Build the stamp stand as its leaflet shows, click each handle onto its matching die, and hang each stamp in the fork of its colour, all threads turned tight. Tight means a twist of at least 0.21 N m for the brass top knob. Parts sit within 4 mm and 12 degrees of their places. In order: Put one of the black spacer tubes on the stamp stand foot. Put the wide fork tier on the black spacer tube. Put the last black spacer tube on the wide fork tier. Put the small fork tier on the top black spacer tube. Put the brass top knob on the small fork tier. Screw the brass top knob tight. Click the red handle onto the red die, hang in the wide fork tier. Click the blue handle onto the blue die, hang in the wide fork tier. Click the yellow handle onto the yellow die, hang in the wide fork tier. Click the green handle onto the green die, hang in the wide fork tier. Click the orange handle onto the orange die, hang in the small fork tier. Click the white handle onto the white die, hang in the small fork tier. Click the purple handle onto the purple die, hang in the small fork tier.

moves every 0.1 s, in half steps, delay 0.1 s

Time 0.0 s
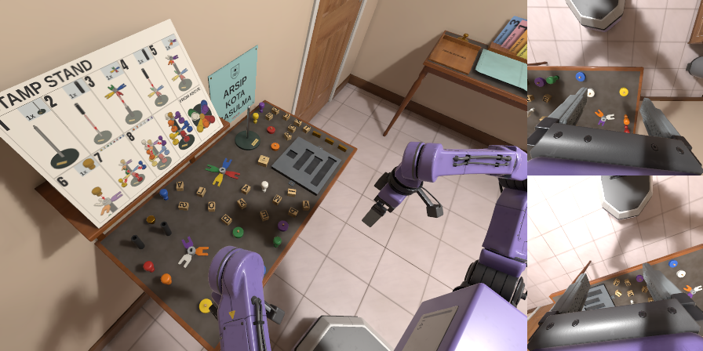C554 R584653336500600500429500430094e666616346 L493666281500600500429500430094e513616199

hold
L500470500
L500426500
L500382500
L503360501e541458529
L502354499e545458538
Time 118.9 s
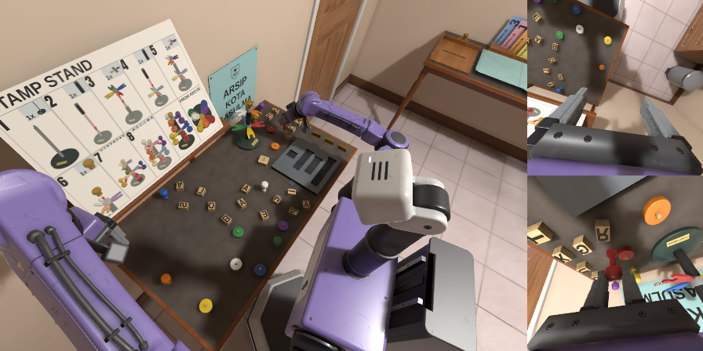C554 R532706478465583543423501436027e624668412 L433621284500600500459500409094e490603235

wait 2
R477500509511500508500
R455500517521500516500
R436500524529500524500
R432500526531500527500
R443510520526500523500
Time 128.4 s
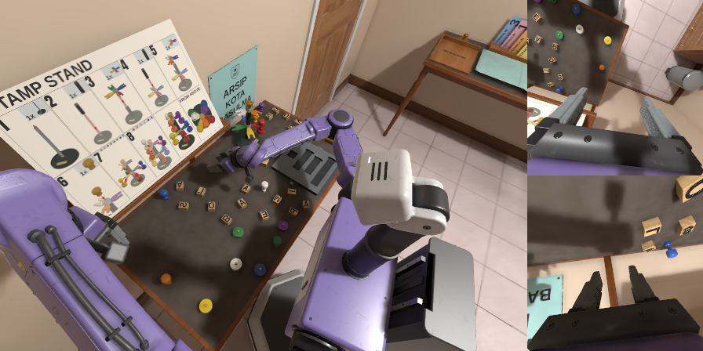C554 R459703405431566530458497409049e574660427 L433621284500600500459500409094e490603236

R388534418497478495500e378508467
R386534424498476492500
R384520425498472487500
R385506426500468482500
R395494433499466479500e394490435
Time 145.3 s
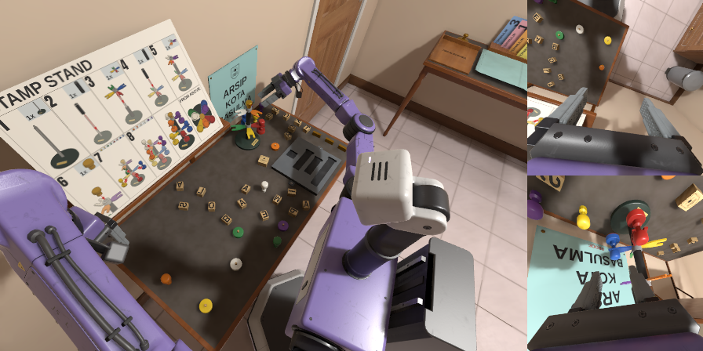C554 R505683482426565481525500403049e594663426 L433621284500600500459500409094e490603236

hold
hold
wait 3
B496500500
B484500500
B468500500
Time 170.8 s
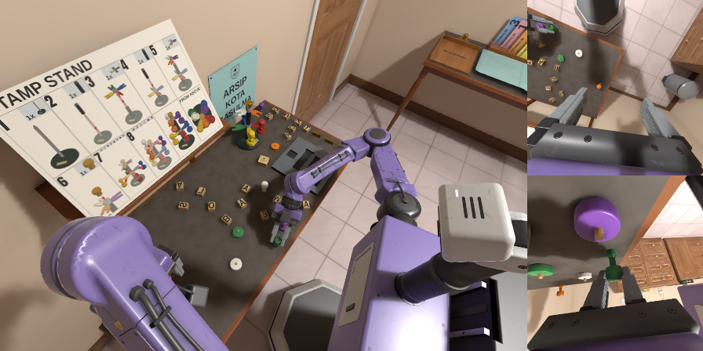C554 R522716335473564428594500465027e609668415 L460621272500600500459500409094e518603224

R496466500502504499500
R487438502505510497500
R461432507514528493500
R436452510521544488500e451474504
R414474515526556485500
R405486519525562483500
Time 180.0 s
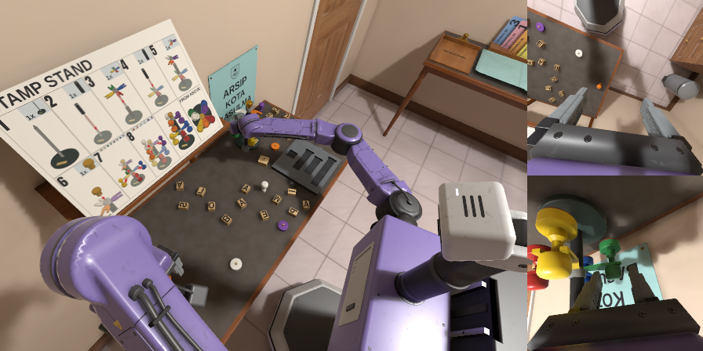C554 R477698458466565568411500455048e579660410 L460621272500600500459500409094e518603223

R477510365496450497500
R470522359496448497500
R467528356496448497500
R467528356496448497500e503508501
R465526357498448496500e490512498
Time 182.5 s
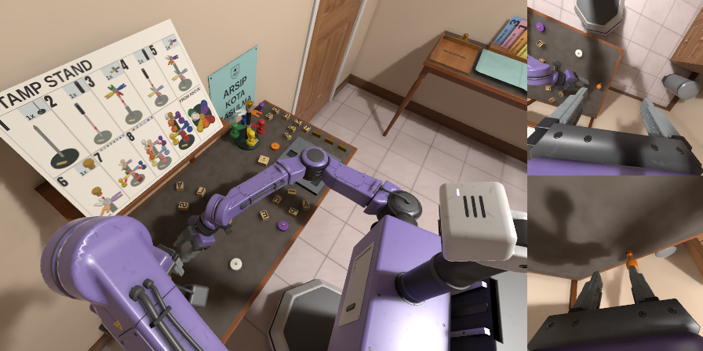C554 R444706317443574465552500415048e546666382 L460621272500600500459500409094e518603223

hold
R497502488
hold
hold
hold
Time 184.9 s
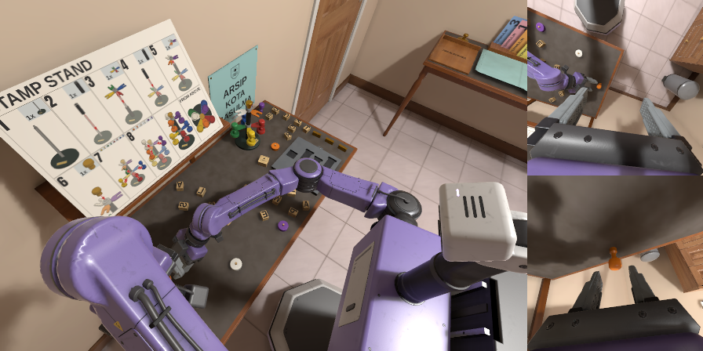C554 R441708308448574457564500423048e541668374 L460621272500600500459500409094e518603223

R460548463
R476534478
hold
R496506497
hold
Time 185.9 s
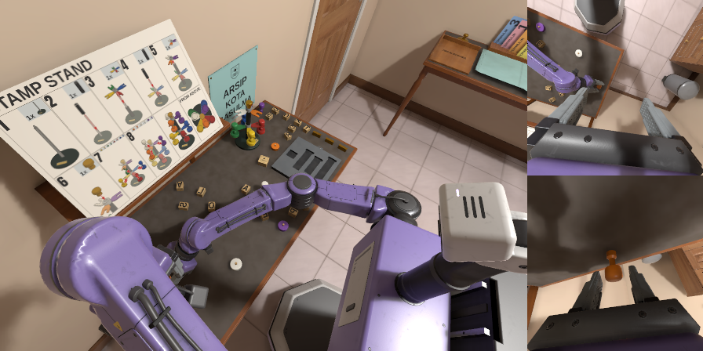C554 R434717301449575458564500423043e537672362 L460621271500600500459500409094e518603223

R500498500500500500490
R500500500500500500490
R501500502500500500490
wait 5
R504470509500506500500e502490514
R511442523501514497500
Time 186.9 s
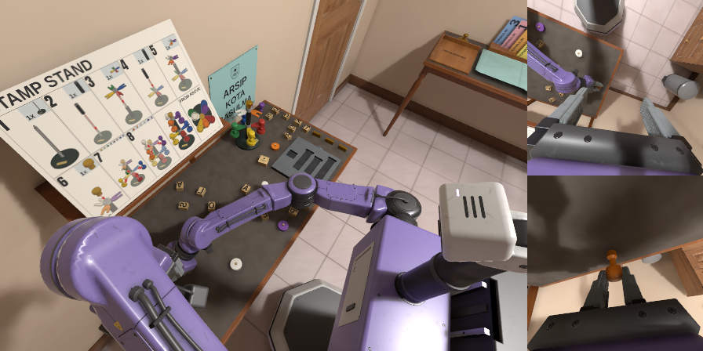C554 R434716302449575458564500423027e537672362 L460621271500600500459500409094e518603223

R529436557503526496500
R549452589504534494500e538450597
R565476613504540494500e552456613
R571490626503540492500e561462610
R572496627503540492500e566468601
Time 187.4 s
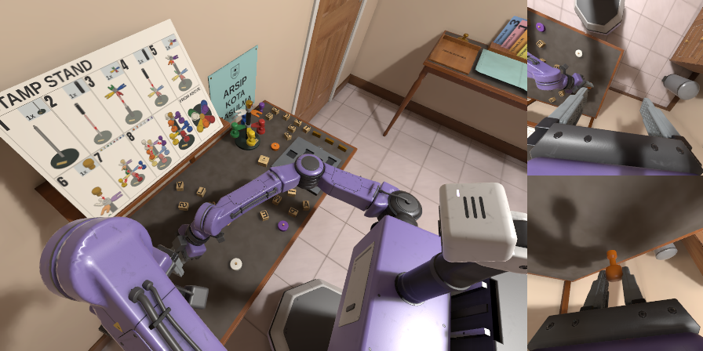C554 R441707316443577470547500412027e542664375 L460621271500600500459500409094e518603223

R575500628503538492500e572474594
R575500628503538492500e574472585
R575500628503538492500e577478578
R575500628501538493500e581480572
R575500628501538493500e582482565
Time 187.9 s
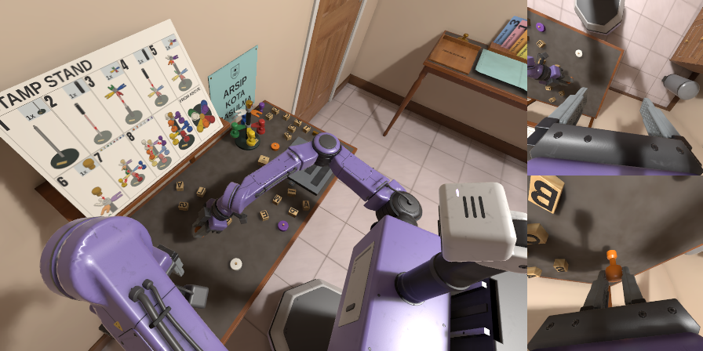C554 R456706341441580487522500402027e556658394 L460621272500600500459500409094e518603223

R575500628500538491500e580486557
R575500628500538491500e582488552
R576500628500538491500e584492546
R576500628500538491500e587496543
R576502628500538491500e586496536
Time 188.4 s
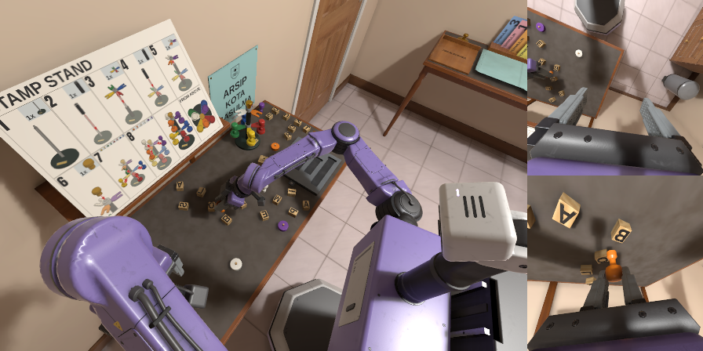C554 R471706367443582502496500400027e573656406 L460621272500600500459500409094e518603223

R576500628500538491500e586500532
R576500628498538492500e586504528
R576500628498538492500
R576500628498538492500
R578500627498538492500
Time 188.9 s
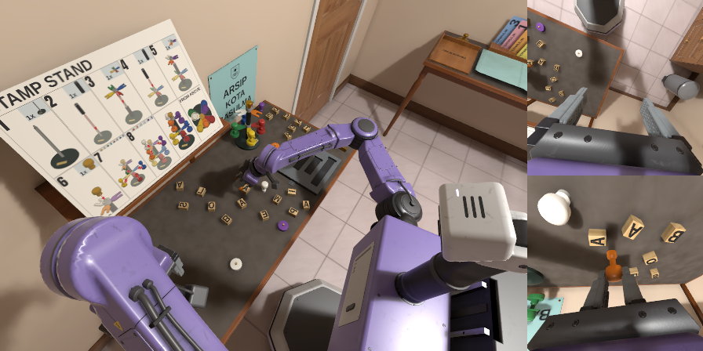C554 R486706393450585516470500405027e591656413 L460621272500600500459500409094e518603223

R577500625498538492500
R577500625497538493500
R577498625497538493500
R577498625497538493500e565516502
R577498625497538495500
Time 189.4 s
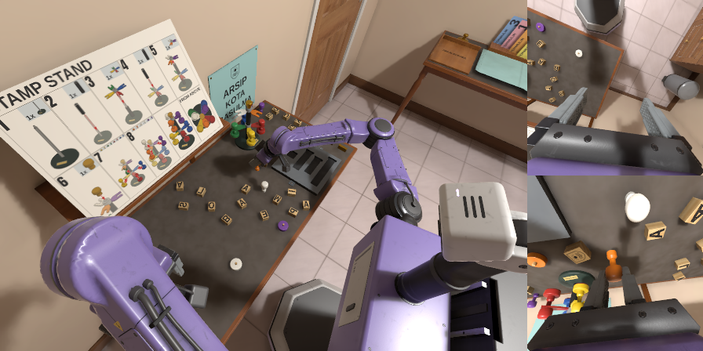C554 R502706418460588526446500416027e606657415 L460621272500600500459500409094e518603223

R576500623497540495500
R573500616496540495500
R565500600496538495500
R545500567496526495500
R524500535
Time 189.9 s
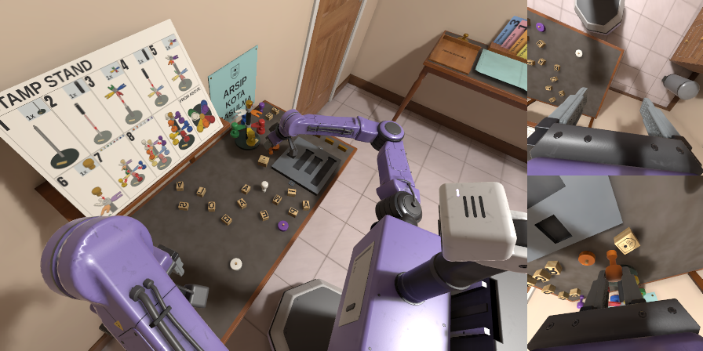C554 R516706441470590532426499433027e616659415 L460621272500600500459500409094e518603223

R508500512
R501500502502502499500
hold
hold
hold
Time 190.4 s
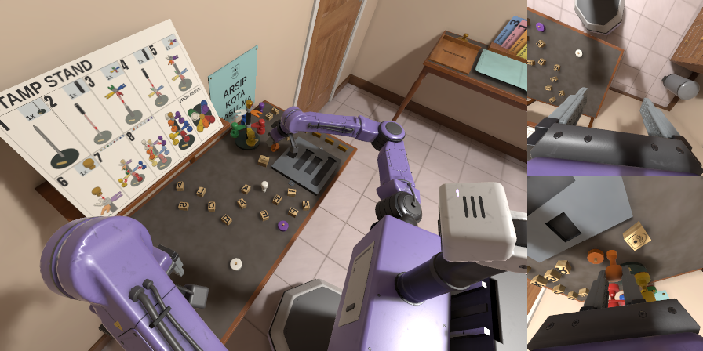C554 R518706444473590533423500436027e616659414 L460621272500600500459500409094e518603223

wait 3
R507500519509500509500
R514500540519500517500
R522500556529500524500
R524500559530500526500
R521510550526500523500
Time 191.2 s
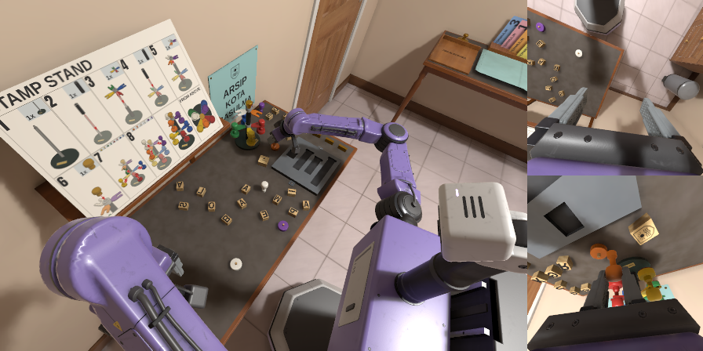C554 R520706449467585540423500436027e621661414 L460621272500600500459500409094e518603223

R515522535519500517500
R509530520
R504530509506500504500
R502522504
hold
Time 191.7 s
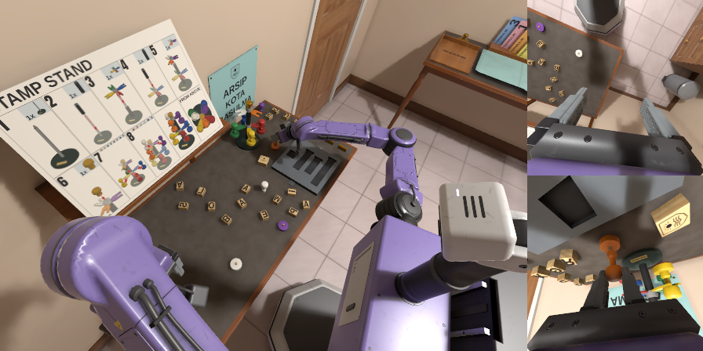C554 R523710456458575551423500437027e628664412 L460621272500600500459500409094e518603223

R500504500
hold
hold
R500506500
R500512500
R500518500
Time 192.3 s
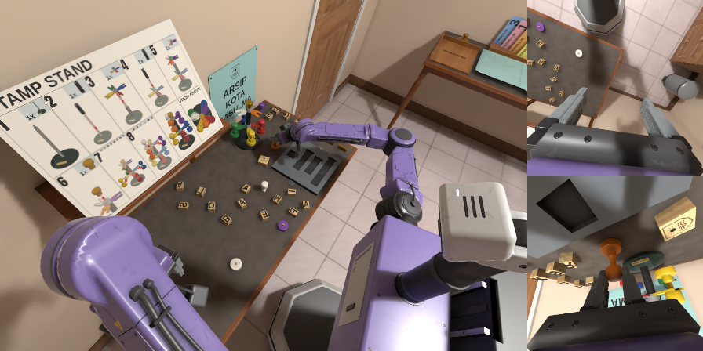C554 R523712456458575551423500437027e628664412 L460621272500600500459500409094e518603223

R500522500
R502528499
R502534499
hold
hold
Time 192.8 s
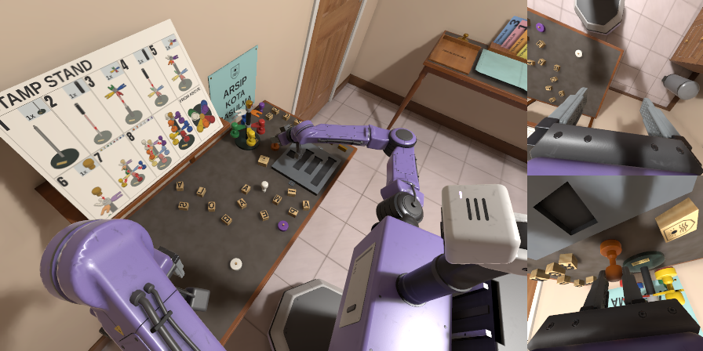C554 R523712456457573553423500437027e628664412 L460621271500600500459500409094e518603223

R500532500
hold
hold
R500494500
R497456499494498496500
R480414492496490495500
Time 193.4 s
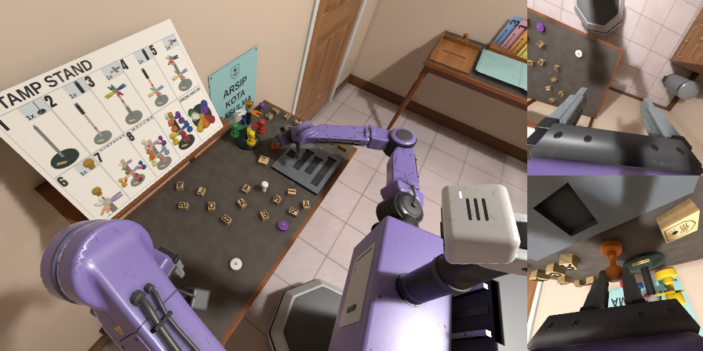C554 R523713456457574552423500437027e628664412 L460621271500600500459500409094e518603223

R463378482500480500500
R442370468500472500500
R428374461500468500500
R419380461500466500500
R418384464500466500500e434466510
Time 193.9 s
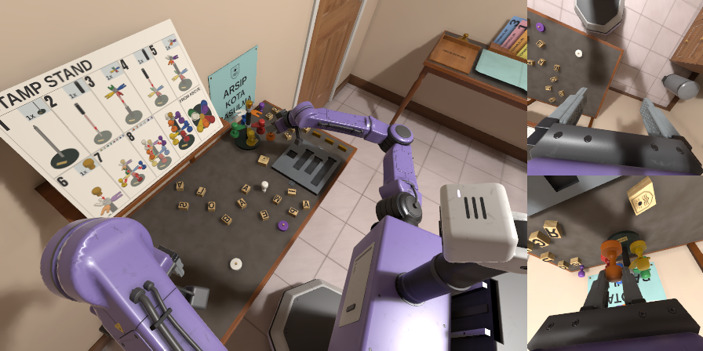C554 R513690451451575544433500426027e624661413 L460621271500600500459500409094e518603223

R428394470501466502500
R440410480501468502500
R460440490501478502500
hold
R494488501500496500500
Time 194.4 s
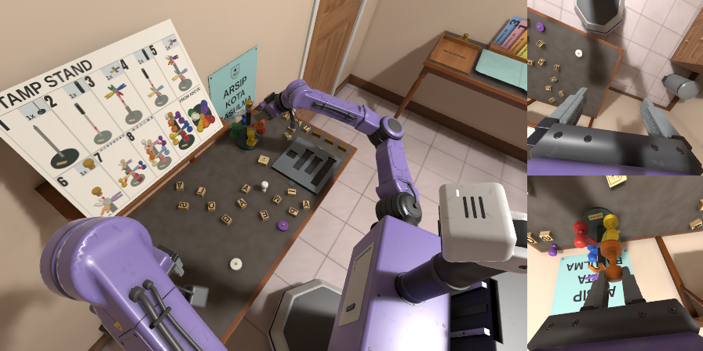C554 R501672447443575533450500413027e612654414 L460621271500600500459500409094e518603223

hold
hold
hold
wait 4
R509512518
R516524539
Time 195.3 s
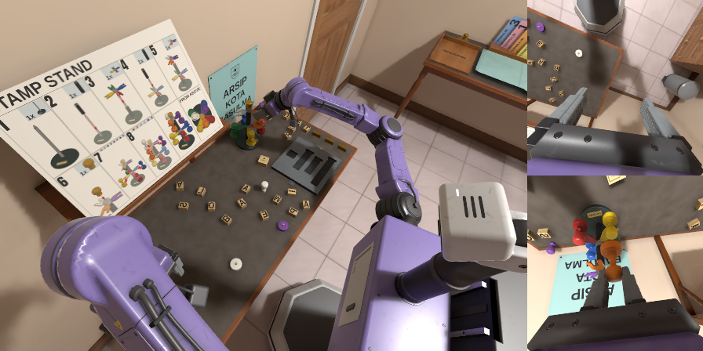C554 R500671447442575533451500413027e611654414 L460621272500600500459500409094e518603223

R520532555
R512532558
R496522548
R481512535
R476506520
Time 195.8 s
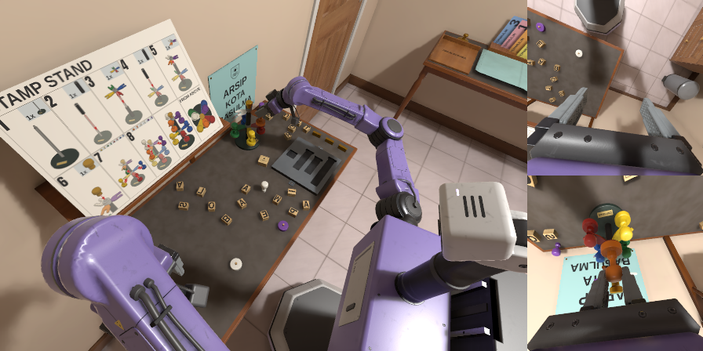C554 R503676456442575532451500413027e612655415 L460621272500600500459500409094e518603223

R481508511
hold
hold
hold
hold
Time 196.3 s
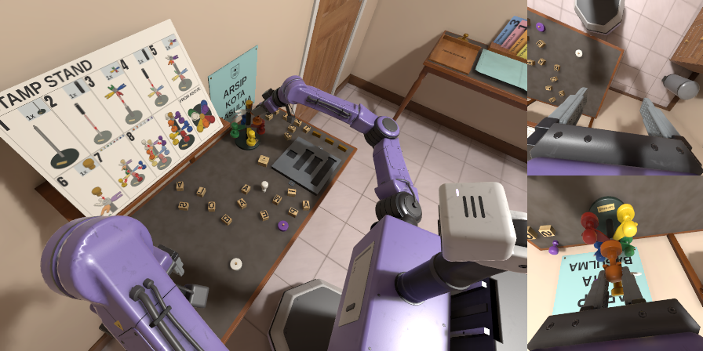C554 R499677459442575533451500413027e609655415 L460621272500600500459500409094e518603223

R500500500500500500516
hold
hold
R500500500
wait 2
R519480484499502498506
R536466465498504496500
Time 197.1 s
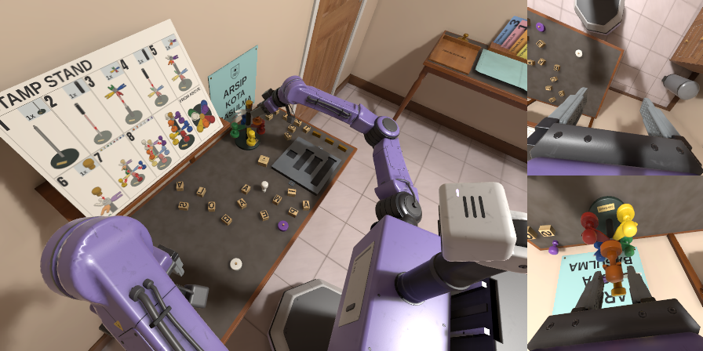C554 R499678459442575533451500413043e609655415 L460621272500600500459500409094e518603223

R543476433496508495500
R540508408493514490500
R532540390492516488500
R524556384491518486500
R519564382491518486500
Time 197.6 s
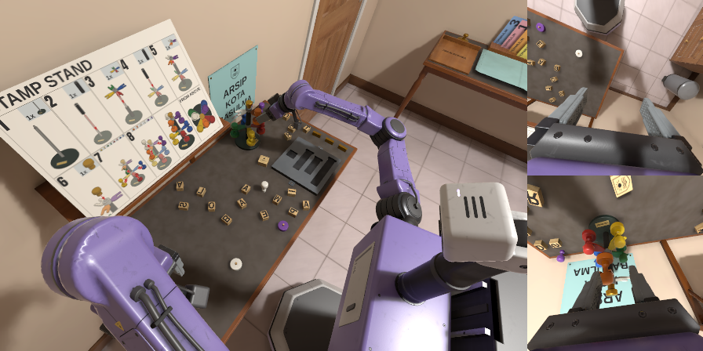C554 R506676446447578534445500416049e615655414 L460621271500600500459500409094e518603223

R518566380489518487500
R518566380489518487500e486506502
R518566380489518487500
R518566380489518487500
R518566380489518487500
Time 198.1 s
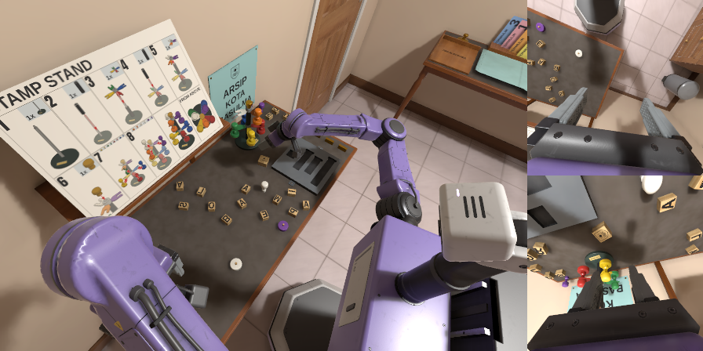C554 R510689422459584535435500424049e615656414 L460621272500600500459500409094e518603223

R519566382488518488500
R518566385489516490500
R512568399489516490500
R506566420489516490500
R502548448
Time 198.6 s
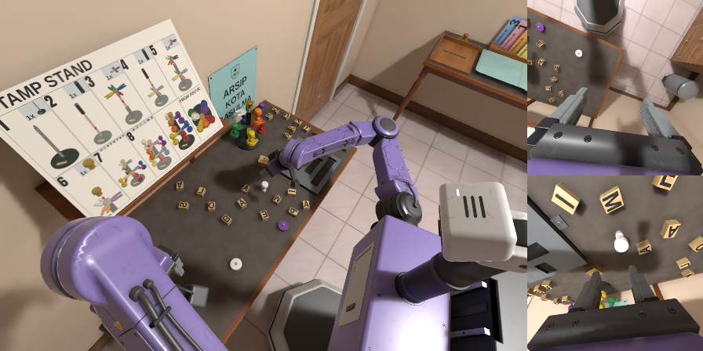C554 R513702399469589533426500432049e607654415 L460621272500600500459500409094e518603223

hold
R500508491497502499500
R501502497
hold
hold
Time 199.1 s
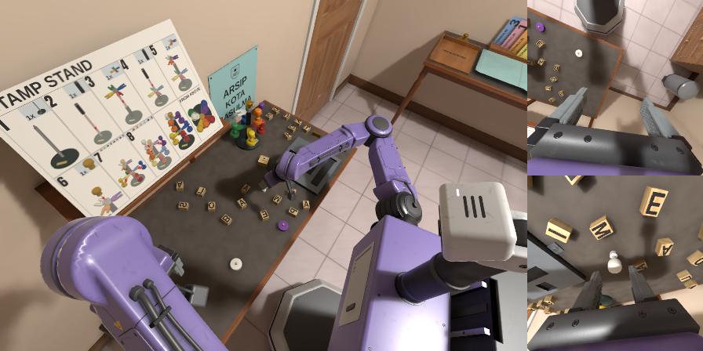C554 R514708392474591531423500436049e602654414 L460621272500600500459500409094e518603223

hold
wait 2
R492518511
R484538521
R479550526
R484548521e487518500
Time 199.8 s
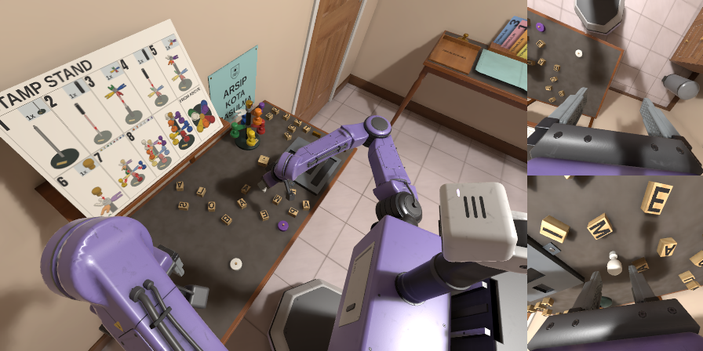C554 R512712394474591531423500436049e602654414 L460621271500600500459500409094e518603223

R488532512e491514500
R496516506e496512500
hold
hold
hold
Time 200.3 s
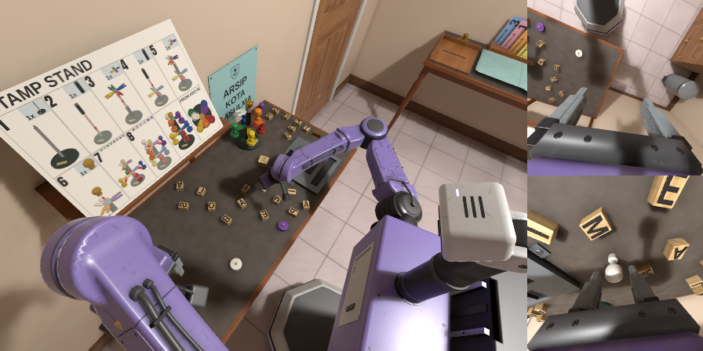C554 R510717396474591531423500436049e600657415 L460621272500600500459500409094e518603223

hold
R500500500500500500460
R500500500500500500460
R500500500500500500460
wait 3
R500500500500500500490
R500500500500500500490
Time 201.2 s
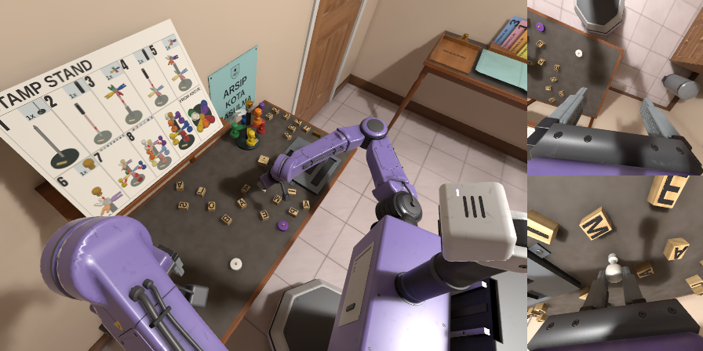C554 R510717396474591531423500436027e600657415 L460621272500600500459500409094e518603223

R500500500500500500490
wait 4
R500468491
R499440479500498500500
R492432442500494500500
R488450406500490500500
R485474376502488499500e427468482
R484488364500486500500e415470474
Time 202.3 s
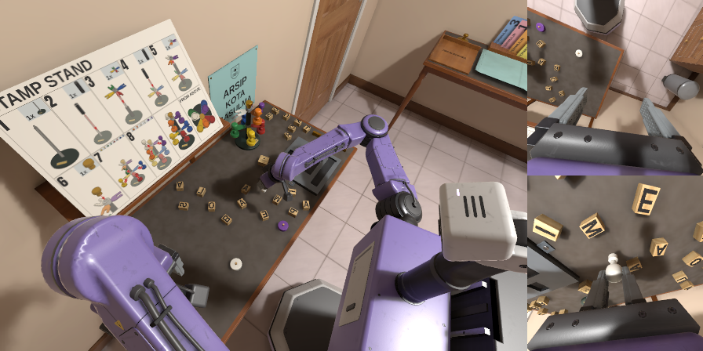C554 R509708389473591530425500434027e597652414 L460621272500600500459500409094e518603223

R483494362499486498500e407470467
R485496361497486499500e406468461
R485496361500488500500e402468452
R484496359500488500500e400470444
R482496360500488500500
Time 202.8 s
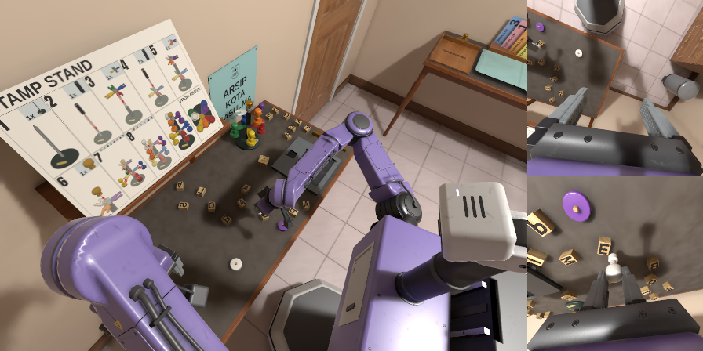C554 R506706362471591528431500428027e579646407 L460621272500600500459500409094e518603223

R482496360498486501500
R482496360498486501500e410472419
R481496363498486501500e415480414
R474498375498486501500e424490415
R469498393498488501500e437496424
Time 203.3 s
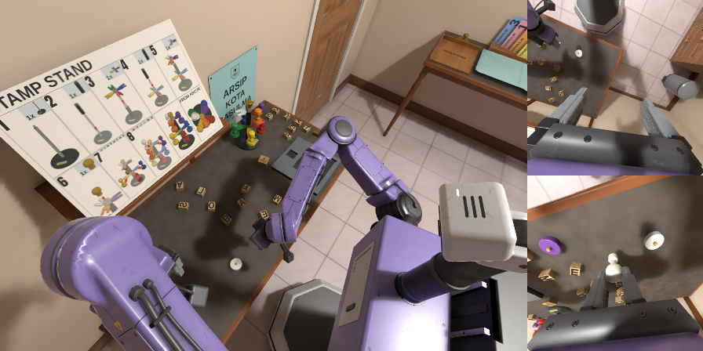C554 R502706334469591526437501422027e559639392 L460621272500600500459500409094e518603223

R474500431e458504449
R485498463e478502473
hold
hold
hold
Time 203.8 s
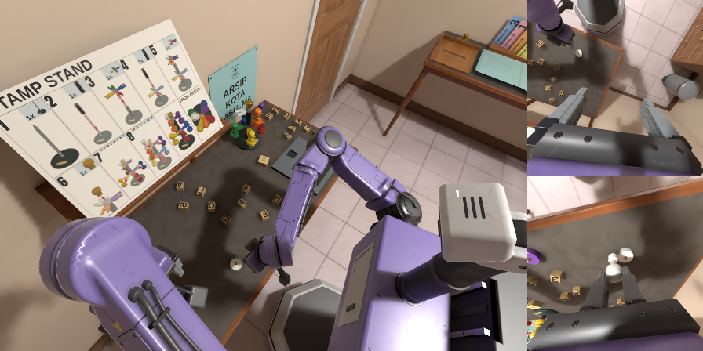C554 R498705319467591524442500419027e551639381 L460621271500600500459500409094e518603223

hold
hold
hold
hold
R467502500
R437506499
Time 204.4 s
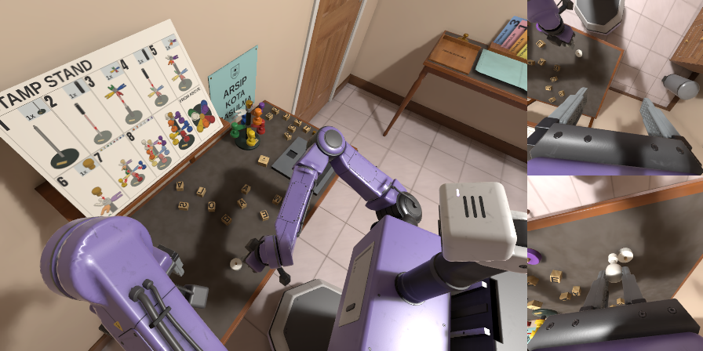C554 R498705319467591523442500419027e551639381 L460621272500600500459500409094e518603223

R428516499e474530477
R442526499500498500500
R467534500
R485532501
R496522500
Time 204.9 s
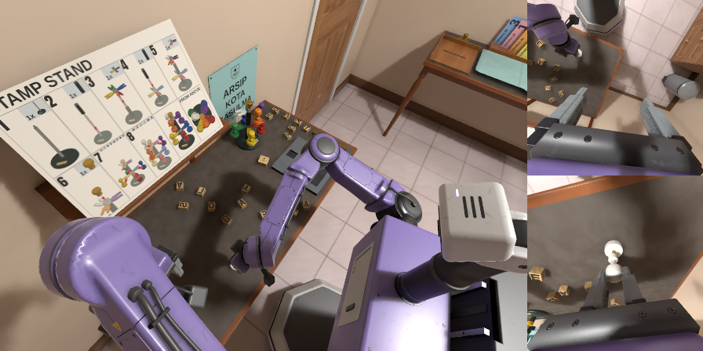C554 R487709319468592524442500419027e547644378 L460621271500600500459500409094e518603223

hold
hold
R500502500
hold
hold
R500504500
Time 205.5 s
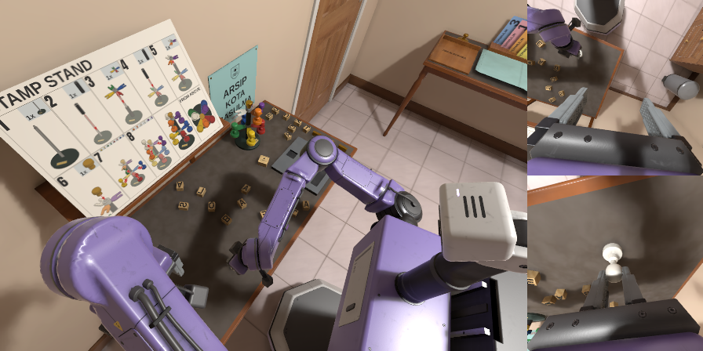C554 R487712319467591523442500418027e546645378 L460621272500600500459500409094e518603223

R500508500
R500514500
R500514500
R500516500
R500520500
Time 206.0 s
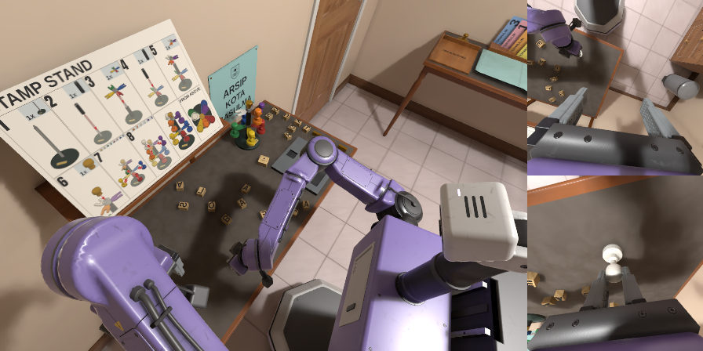C554 R487713319467591523442500418027e546645378 L460621271500600500459500409094e518603223

R500520500e496518502
Re496518502
hold
hold
hold
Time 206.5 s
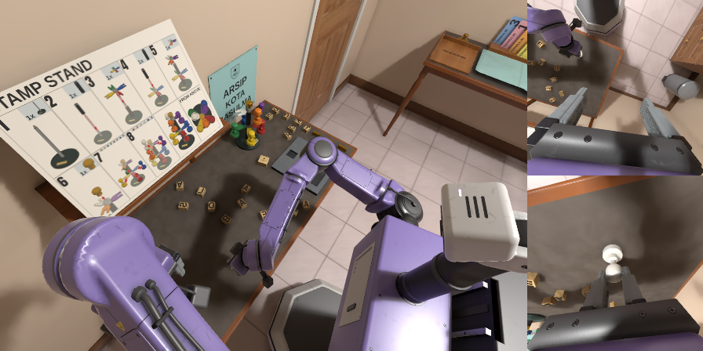C554 R487713319466591524442500418027e546646378 L461621271500600500459500409094e518603223

R501484502 L495528467502516504500
R503450505 L496554436503532507500
R520418524501496497500e533456528 L497576406507542510500
R540400543502492499500e552456553 L502582393507542510500
R561406564500488500500 L506584391507540510500
R570416582500486500500 L504586396506538508500e495600365
